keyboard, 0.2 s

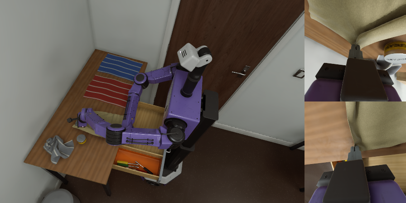R -93 1209 488, -38 92 0, 22 9 97, 2. L -362 1202 588, -47 88 10, 20 21 -96, 2. Base. Camera 1365, 11 82 56, 99 -14 0

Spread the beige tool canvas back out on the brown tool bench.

R> d1 f7 w4 L> d1 f10 w5 e1 l1
